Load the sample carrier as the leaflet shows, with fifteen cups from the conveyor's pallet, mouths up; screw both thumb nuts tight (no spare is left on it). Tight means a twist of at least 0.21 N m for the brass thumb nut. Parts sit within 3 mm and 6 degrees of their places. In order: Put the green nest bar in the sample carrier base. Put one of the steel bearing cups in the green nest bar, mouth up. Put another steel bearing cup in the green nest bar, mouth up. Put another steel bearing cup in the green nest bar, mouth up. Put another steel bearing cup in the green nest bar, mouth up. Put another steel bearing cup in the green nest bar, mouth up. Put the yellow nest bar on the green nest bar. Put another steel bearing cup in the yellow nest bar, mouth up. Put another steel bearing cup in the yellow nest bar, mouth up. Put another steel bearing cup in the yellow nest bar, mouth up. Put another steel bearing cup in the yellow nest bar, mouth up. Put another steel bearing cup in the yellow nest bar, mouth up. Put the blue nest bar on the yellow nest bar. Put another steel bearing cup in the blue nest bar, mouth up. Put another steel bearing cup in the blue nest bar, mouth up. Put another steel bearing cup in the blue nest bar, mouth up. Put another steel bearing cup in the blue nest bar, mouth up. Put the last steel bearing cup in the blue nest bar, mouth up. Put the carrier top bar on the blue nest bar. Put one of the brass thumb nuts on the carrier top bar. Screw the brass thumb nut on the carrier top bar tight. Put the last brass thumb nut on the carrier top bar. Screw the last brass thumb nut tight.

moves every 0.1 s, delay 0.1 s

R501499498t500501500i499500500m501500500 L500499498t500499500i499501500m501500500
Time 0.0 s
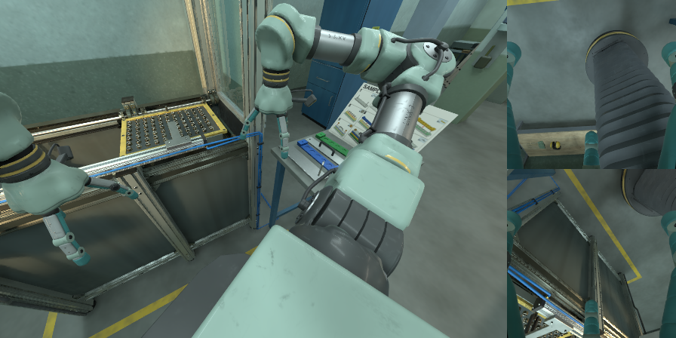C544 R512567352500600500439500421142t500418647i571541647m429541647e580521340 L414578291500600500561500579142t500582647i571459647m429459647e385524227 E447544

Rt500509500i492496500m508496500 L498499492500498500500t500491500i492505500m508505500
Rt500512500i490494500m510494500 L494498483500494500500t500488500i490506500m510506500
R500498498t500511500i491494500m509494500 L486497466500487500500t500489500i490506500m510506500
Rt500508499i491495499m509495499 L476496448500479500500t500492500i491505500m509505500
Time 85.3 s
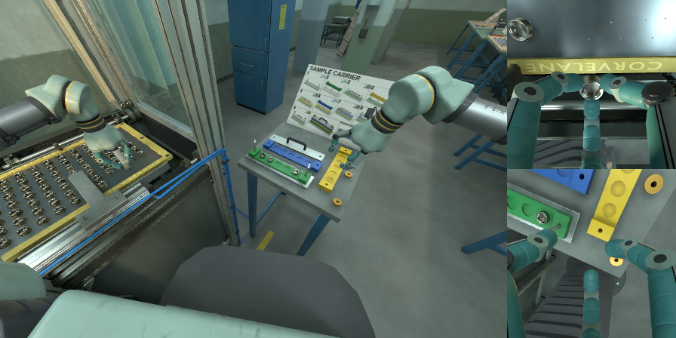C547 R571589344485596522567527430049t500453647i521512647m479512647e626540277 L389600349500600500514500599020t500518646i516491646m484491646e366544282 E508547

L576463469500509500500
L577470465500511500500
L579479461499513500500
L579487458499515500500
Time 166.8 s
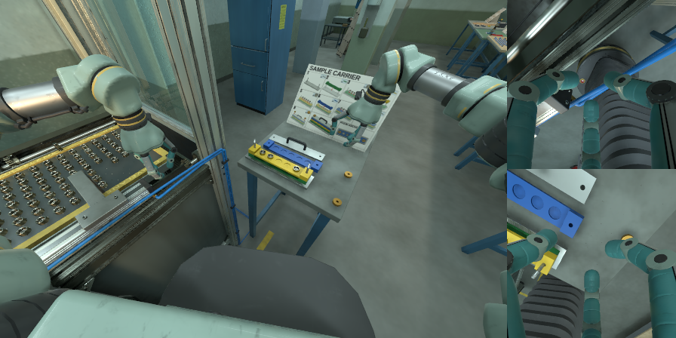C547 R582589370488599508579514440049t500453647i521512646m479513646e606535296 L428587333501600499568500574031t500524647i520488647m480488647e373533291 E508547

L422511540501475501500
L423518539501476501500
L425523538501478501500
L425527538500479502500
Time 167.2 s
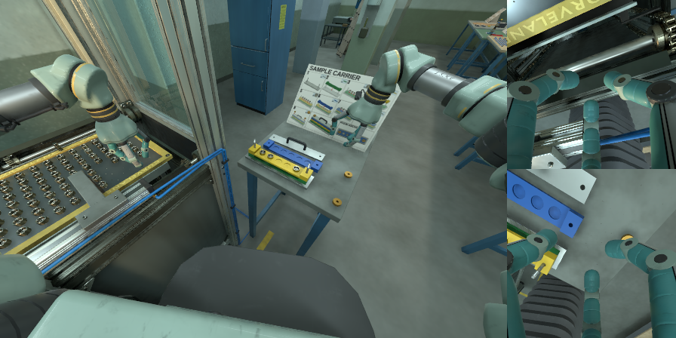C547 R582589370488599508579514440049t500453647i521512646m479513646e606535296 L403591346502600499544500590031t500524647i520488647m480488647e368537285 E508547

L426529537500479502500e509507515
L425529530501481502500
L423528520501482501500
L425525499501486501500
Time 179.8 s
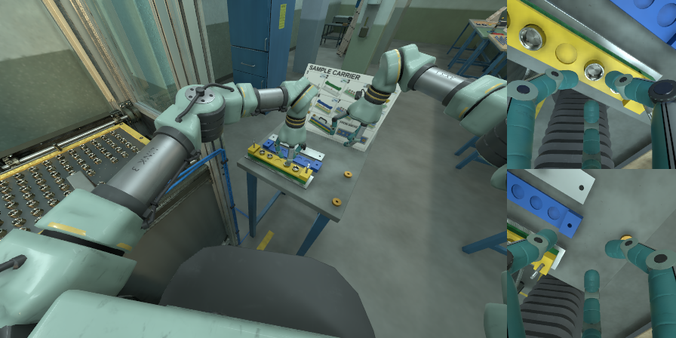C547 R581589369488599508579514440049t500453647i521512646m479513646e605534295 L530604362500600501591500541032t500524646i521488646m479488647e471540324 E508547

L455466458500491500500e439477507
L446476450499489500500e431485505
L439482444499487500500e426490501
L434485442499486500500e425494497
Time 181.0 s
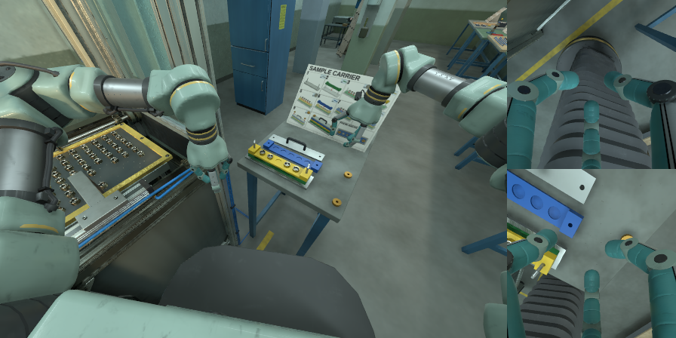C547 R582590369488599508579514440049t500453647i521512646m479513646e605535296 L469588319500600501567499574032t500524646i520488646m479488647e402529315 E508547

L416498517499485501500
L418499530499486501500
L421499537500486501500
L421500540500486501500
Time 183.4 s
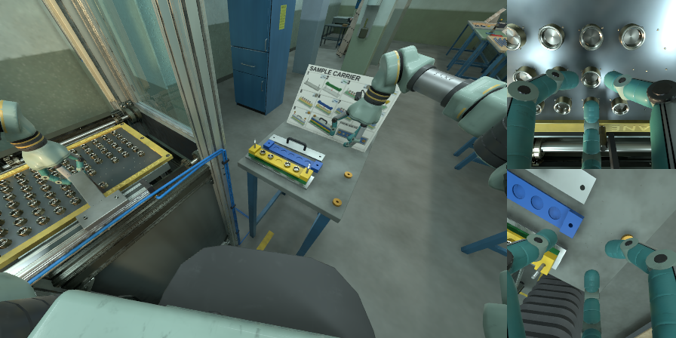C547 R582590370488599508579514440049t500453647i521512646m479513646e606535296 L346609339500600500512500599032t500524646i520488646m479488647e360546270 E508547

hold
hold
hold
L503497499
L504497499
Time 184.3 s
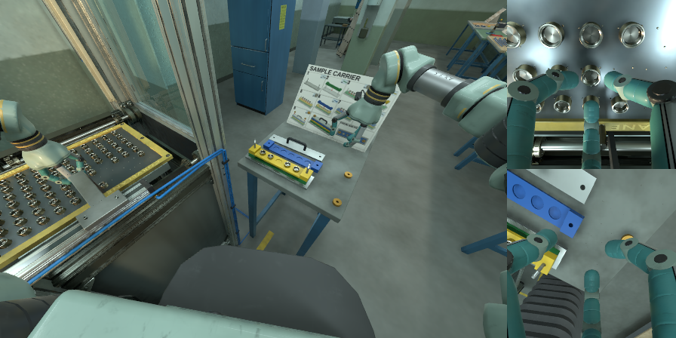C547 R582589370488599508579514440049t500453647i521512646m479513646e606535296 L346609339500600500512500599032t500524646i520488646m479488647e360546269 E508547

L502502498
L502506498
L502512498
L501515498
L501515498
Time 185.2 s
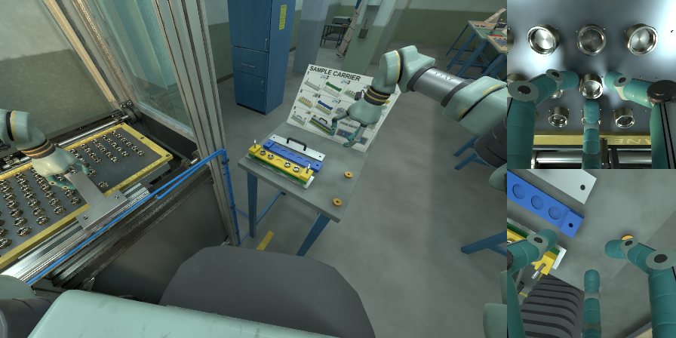C547 R582589370488599508579514440049t500453647i521512646m479513646e606535296 L346616339500600500512500599032t500524646i520488646m479488647e360548270 E508547

hold
Lt500496500i497502500m504502500
Lt500495500i496502500m505503500
Lt500495500i496502500
Lt500495500i496502500m505503500
Lt500498499i498502499m503502499
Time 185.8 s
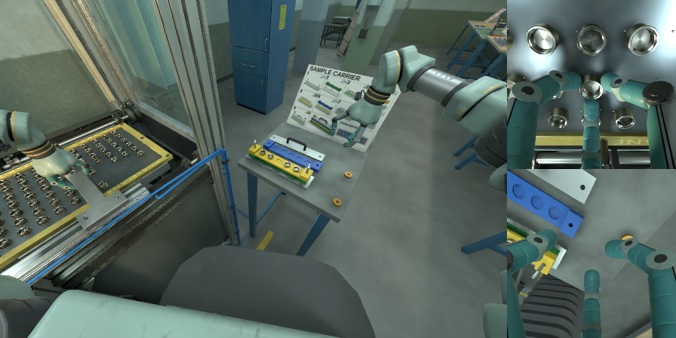C547 R582589370488599508579514440049t500453647i521512646m479513646e606535296 L346616339500600500512500599024t500519647i517490647m483490647e360548269 E508547

Lt500495498i494504497m507504497
Li493504496m507504496
Lt500494498i492504497
Li493504497
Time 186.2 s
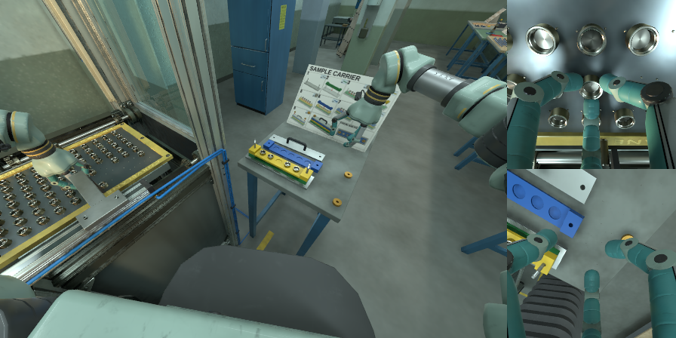C547 R582589370488599508579514440049t500453647i521512646m479513646e606535296 L346616339500600500512500599020t500518646i516491646m485491647e360548269 E508547

L501494499
L501489499
L501483499
L501480499
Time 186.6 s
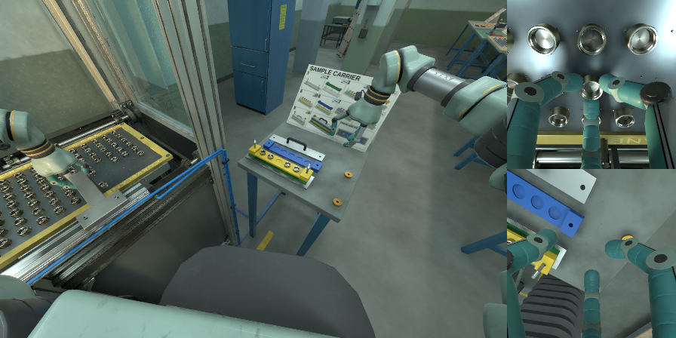C547 R582589370488599508579514440049t500453647i521512646m479513646e606535296 L346615339500600500512500599020t500518646i516491646m485491646e360548269 E508547

L501480499
L502482498500499500500
hold
L501493498
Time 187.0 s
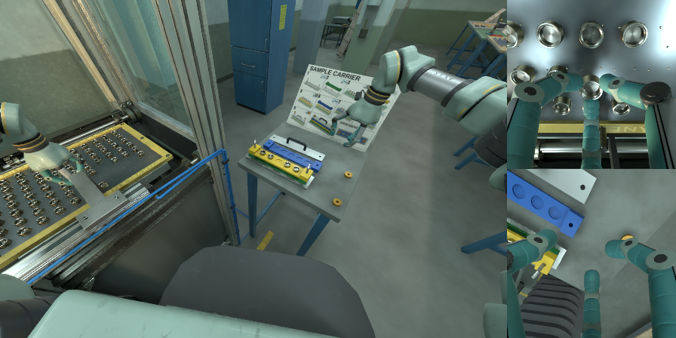C547 R582589370488599508579514440049t500453647i521512646m479513646e606535296 L346609339500600500512500599020t500518647i516491646m485491646e360547269 E508547

hold
hold
L501497499
hold
L505497504
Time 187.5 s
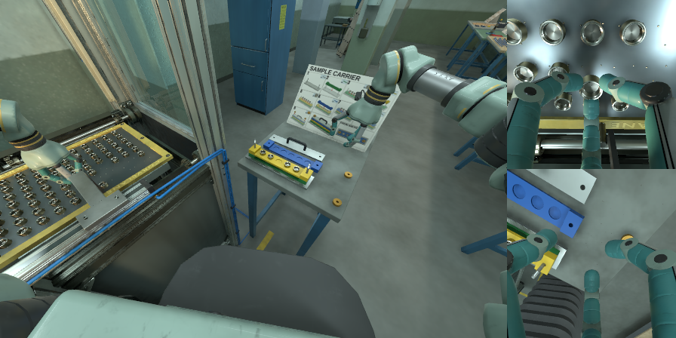C547 R582589370488599508579514440049t500453647i521512646m479513646e606535296 L346608338500600500511500599020t500518647i516491646m485491646e360546269 E508547

L512497512
L524496526e513493529
L537494541e521489543
L552490549500502501500
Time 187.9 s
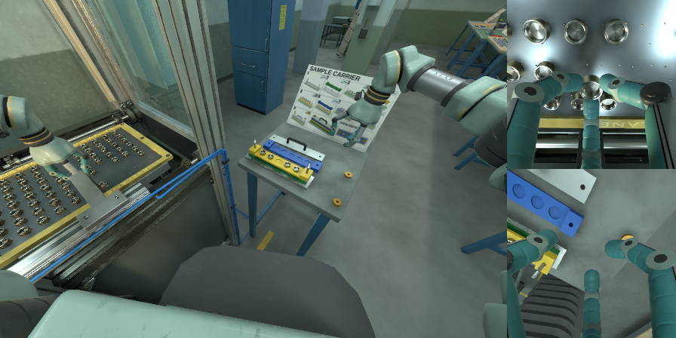C547 R582589370488599508579514440049t500453647i521512646m479513646e606535296 L351608344500600500511500599020t500518646i516491646m485491646e362546272 E508547

L563486549500504501500
L572480534501508500500
L577475510501512500500
L578471487501516500500
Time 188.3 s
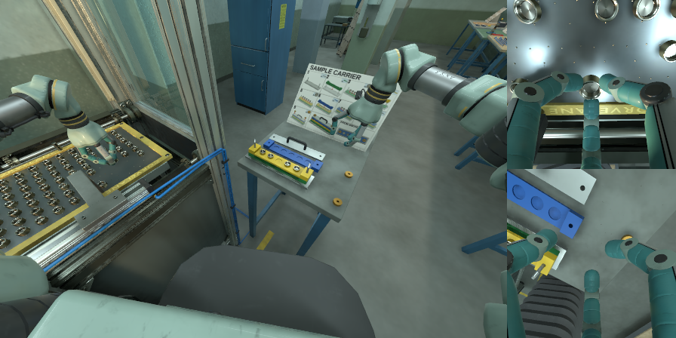C547 R582589369488599508579514440049t500453647i521512646m479513646e606534295 L370603358500600500516500599020t500518646i516491646m485491646e369541286 E508547

L577468471500518500500
L576468463500520500500
L576469460500520500500
L577473459499521500500
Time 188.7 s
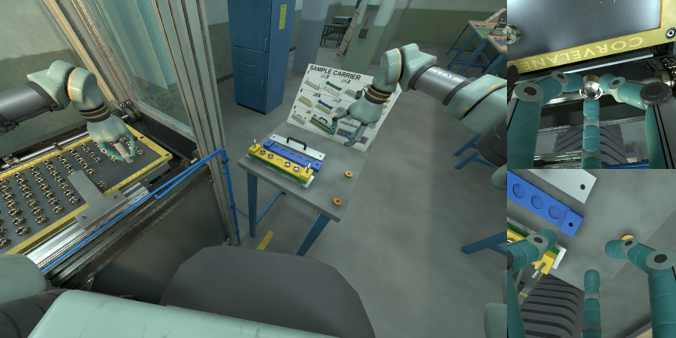C547 R582588370488599508579514440049t500453647i521512646m479513646e606534296 L395593351499600501536500593020t500518646i516491646m485491646e369537285 E508547

L578478458499522499500
L579485456499523499500
L579491455499523499500
L580495454499524500500
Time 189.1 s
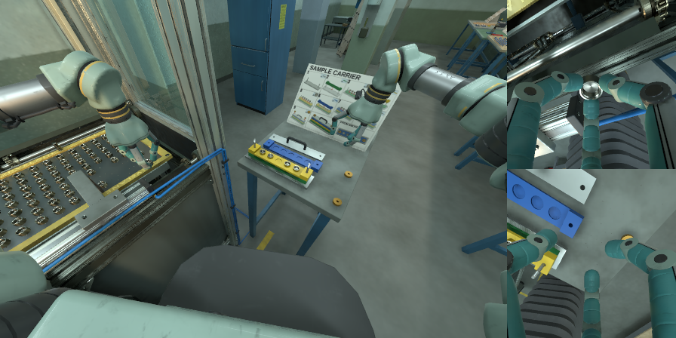C547 R582589370488599508579514440049t500453647i521512646m479513646e606534296 L420587337499600501557500582020t500518646i516491646m485491646e370534286 E508547

L579497454499524500500e531488537
L580498456499524499500e541487543
L582499459499524499500
L584501470499525499500
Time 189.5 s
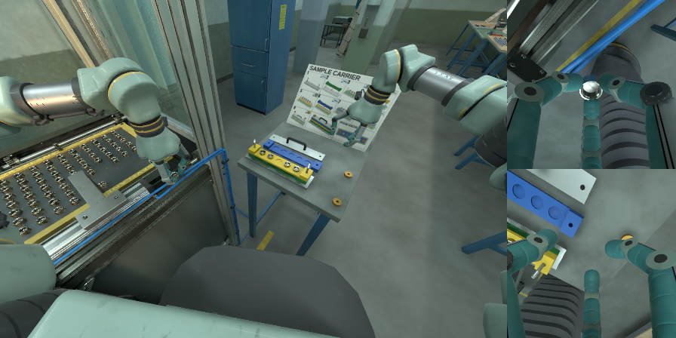C547 R582589370488599508579514440049t500453647i521512646m479513646e606535296 L446587324499600501577501564020t500518646i516491646m485491646e379531297 E508547

L586503486499526499500
L586504505499526499500
L585505522499525499500
L581506534500524499500
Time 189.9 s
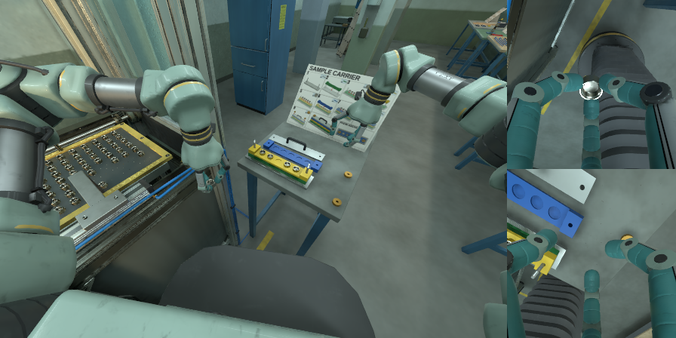C547 R582589370488599508579514440049t500453647i521512646m479513646e605535296 L473588320499600500592501540020t500518646i516491646m485491646e400527314 E508547

L578507541500524499500
L574508547500522499500
L569508554501521499500
L562509560501518499500t500494497m505504498
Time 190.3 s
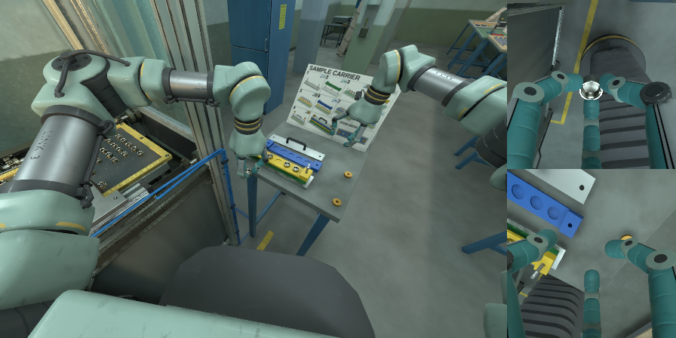C547 R582589369488599508579514440049t500453647i521512646m479513646e605535295 L498590334499600499599501515020t500518646i516491646m485491646e426527324 E508547

L555510566501516499500
L546512566501514499500
L538514561501511499500
L531516554501509499500
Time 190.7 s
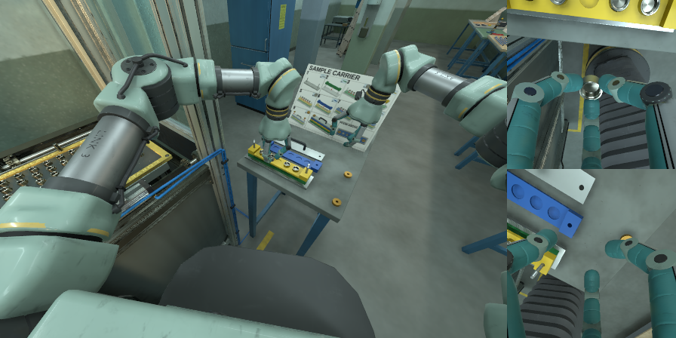C547 R582589369488599508579514440049t500453647i521512646m479513646e605535295 L516594354499600499600501497020t500517646i516490646m484491647e449529326 E508547

L524521544502507499500
L516528531502505499500
L508530518
L502524509501502500500
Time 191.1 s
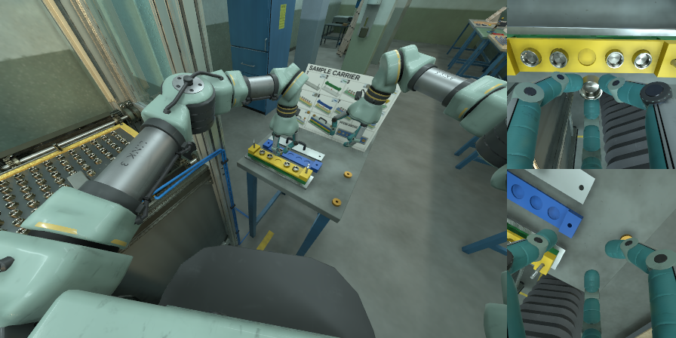C547 R581589369488599508579514440049t500453647i521512646m479513646e605535295 L524602368499600499599501489020t500517646i516490646m484491647e467535325 E508547

L499515503
Lm507504497
hold
hold
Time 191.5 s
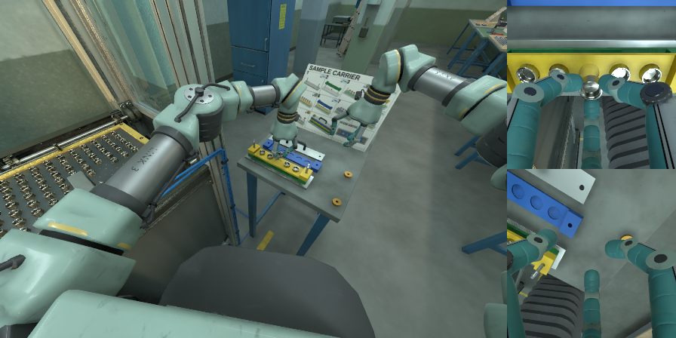C547 R581589369488599508579514440049t500453647i521512646m479513646e605535295 L525607370499600500599501488020t500517646i516490646m484491647e470540325 E508547

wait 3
L496499498
hold
L496499498
L497499498
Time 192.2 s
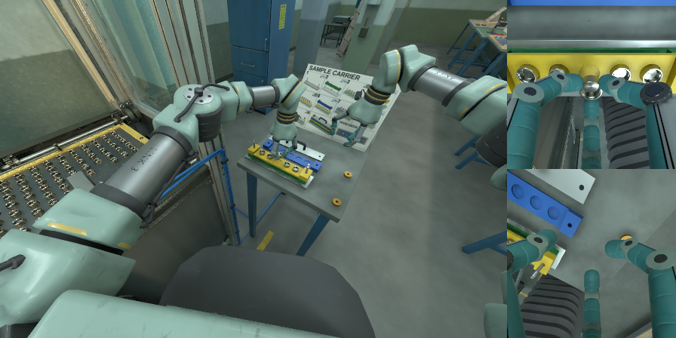C547 R581589369488599508579514440049t500453647i521512646m479513646e605535295 L524608370499600500599501488020t500517646i516490646m484491647e470540325 E508547

hold
hold
L498503498
L498508498
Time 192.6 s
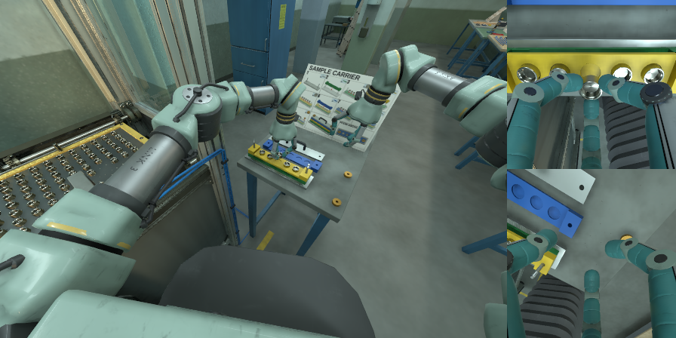C547 R581589369488599508579514440049t500453647i521512646m479513646e605535295 L524608370499600500599501488020t500517646i516490646m484491647e469540325 E508547

L497514498
L497517498
L498516499
L498512499
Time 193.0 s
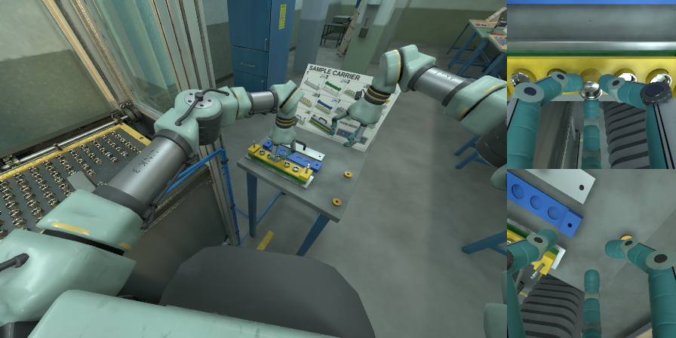C547 R581589369488599508579514440049t500453647i521512646m479513646e605535295 L524612370499600500599501488020t500517646i516490646m484491647e469543325 E508547

L499507498
L498503498
hold
hold
Lt500497499i496502499m503502499
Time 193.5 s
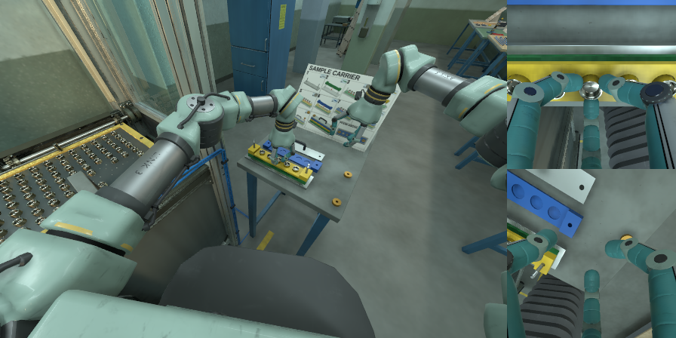C547 R581589369488599508579514440049t500453647i521512646m479513646e605535295 L524615370499600500599501488020t500517646i516490646m485491646e470545325 E508547

Lt500499500i499500500m500500501
Lt500501500i501499500m499499500
Lt500503500i503498500m497498500
Lt500504500i504498500m496497500
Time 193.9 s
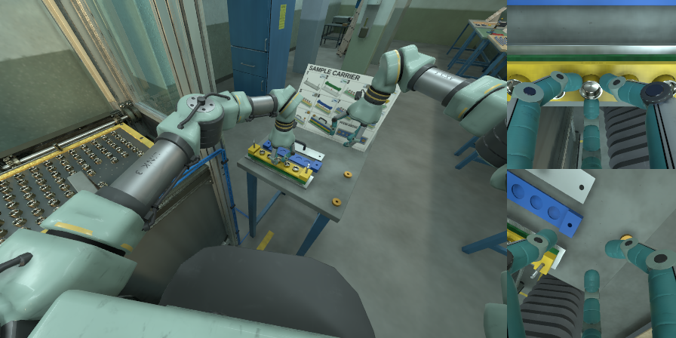C547 R581589369488599508579514440049t500453647i521512646m479513646e605535296 L524615370499600500599501488022t500518646i517490647m484491647e470545325 E508547

Lt500504500
Lt500504500i503498500m496498500
Li503498500
L498495498m497498501
